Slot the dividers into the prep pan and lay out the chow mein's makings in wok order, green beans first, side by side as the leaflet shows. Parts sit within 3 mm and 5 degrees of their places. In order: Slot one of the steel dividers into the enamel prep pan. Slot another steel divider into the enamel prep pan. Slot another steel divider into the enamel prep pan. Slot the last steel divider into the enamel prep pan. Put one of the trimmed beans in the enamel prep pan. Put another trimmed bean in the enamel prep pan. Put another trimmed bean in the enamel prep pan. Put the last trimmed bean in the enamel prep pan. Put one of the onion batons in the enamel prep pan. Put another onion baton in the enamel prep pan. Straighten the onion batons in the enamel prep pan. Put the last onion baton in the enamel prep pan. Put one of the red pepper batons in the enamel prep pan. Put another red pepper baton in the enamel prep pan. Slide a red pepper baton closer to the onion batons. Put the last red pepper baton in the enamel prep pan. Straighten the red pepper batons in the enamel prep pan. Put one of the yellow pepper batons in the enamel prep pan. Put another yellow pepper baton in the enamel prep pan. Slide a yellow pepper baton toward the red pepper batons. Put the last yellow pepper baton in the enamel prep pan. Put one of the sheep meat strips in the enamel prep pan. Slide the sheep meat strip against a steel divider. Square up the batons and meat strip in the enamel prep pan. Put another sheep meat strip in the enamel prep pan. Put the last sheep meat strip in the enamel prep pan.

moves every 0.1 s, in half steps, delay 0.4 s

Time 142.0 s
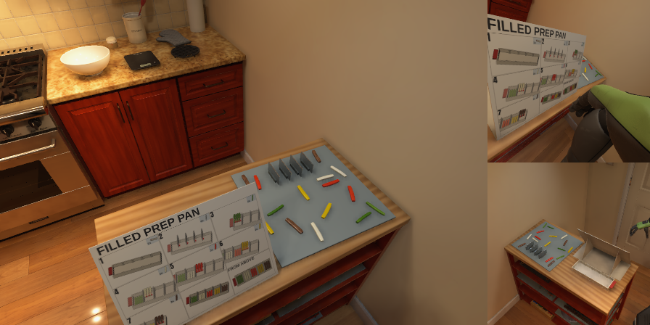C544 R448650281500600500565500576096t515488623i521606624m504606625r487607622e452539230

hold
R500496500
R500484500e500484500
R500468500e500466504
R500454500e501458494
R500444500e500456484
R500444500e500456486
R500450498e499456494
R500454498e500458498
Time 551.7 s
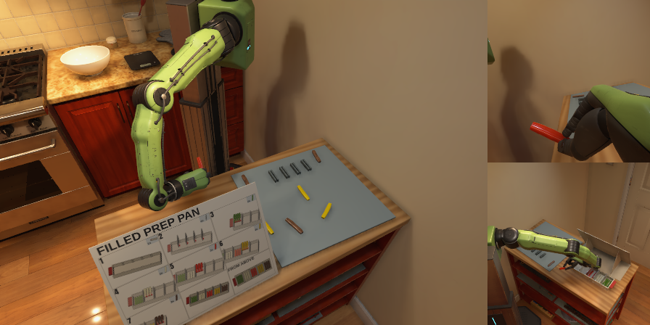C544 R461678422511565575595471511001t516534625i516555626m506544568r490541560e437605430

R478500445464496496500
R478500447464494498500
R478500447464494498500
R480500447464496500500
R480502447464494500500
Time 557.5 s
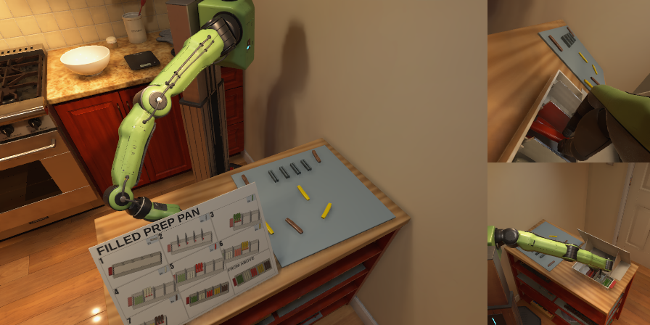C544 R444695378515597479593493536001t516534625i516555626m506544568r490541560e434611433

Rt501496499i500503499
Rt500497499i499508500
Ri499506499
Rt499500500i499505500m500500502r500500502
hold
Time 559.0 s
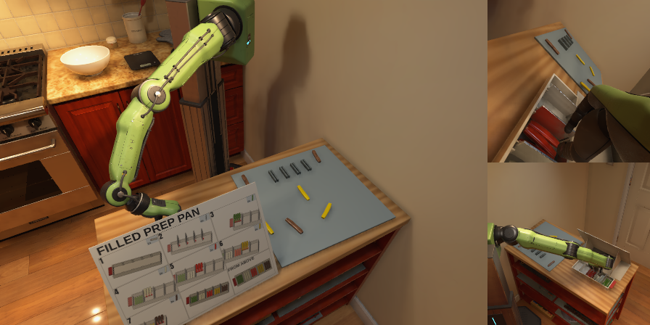C544 R444687378515597479593493536007t515531625i515563626m506544571r490540563e434604433

R502452504m500500502e500456500
R502454502e500456500
R500454502e500456500
R500454502e500456500
R502452502e500456500
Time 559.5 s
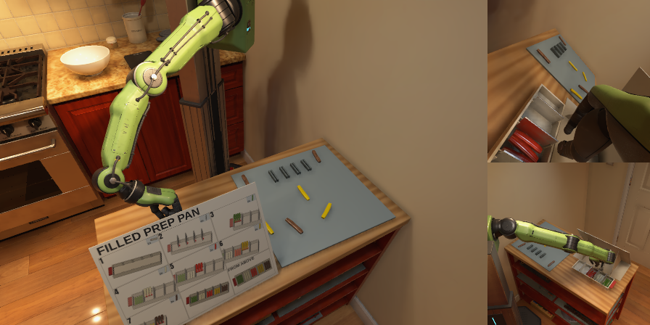C544 R444674378516597480593493536005t515532625i516561626m506544573r490540566e434591433

R502454504e500456500
R502456504e500458500
R500462502e498458502
R500470502e498464502
R502484502e498480502
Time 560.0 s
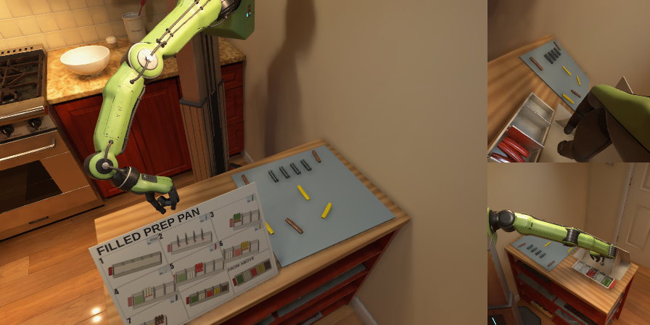C544 R444661378516597479593493536005t515532625i516561626m506544574r490540566e434579433

hold
hold
hold
hold
hold
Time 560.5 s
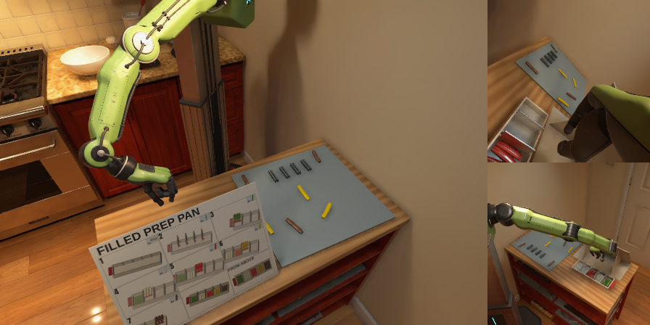C544 R445655378515597479593493536005t515532625i516561626m506544574r490540566e433571433

R504502500502504502500
R510508501506508503500
R518514504509512505500
R524520505511516507500
R532526506513520510500
R537530508515526510500
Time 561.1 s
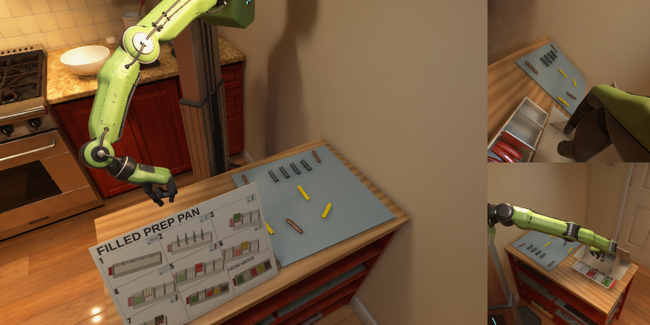C544 R445656378514597480594494534005t515532625i516561626m506544574r490540566e434571433

R541532511515528510500
R541534513513528511500
R541534515511530511500
R541532515509530509500
R539532514507532509500
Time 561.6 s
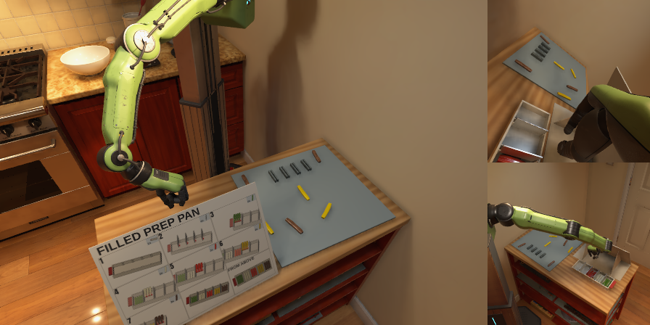C544 R453663380503599490599498514005t515532625i516561626m506544574r490540566e435569432

R536530516505532507500
R536528516502532504500
R535528514500532504500
R530526515500534502500
R526524515498534500500
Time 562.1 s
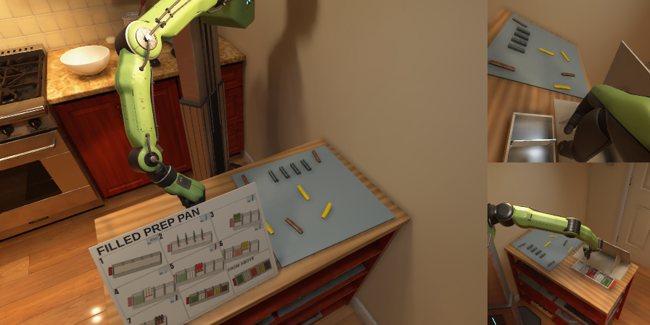C544 R463672385492600500599508485005t515532625i516561626m506544574r490540566e436567430

R525522513498532498500
R523518513498532496500
R521516512499532494500
R519514510499528494500
R513512508498524496500
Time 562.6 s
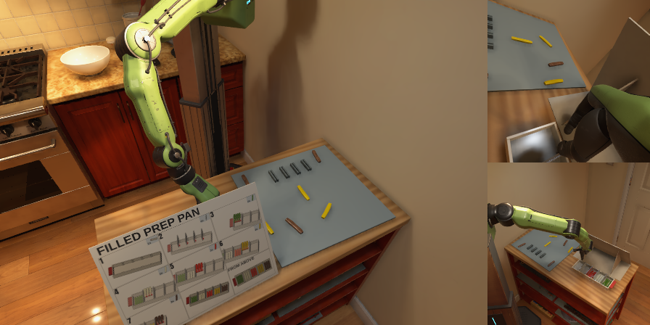C544 R472680389491600503589509455005t515532625i516561626m506544574r490540566e434570432

R511510507498518496500
R507508507500514496500
R506504503500510498500
hold
hold
